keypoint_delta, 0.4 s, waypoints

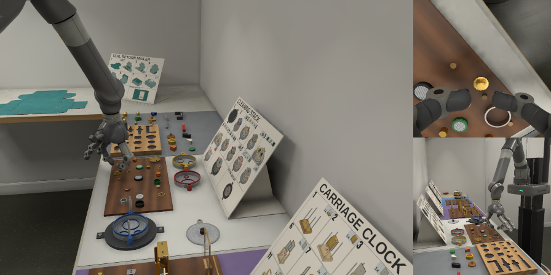R -318 570 1095, 0 100 0, -84 0 54, 24, tips 0 -25 158, 30 125 157, 0 22 160, -30 124 157. Base. Camera 613, 1 38 92, 100 -2 0

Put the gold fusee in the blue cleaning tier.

R500535500497501502504501497t500500500i500500500m500500500r500499500 B500500500
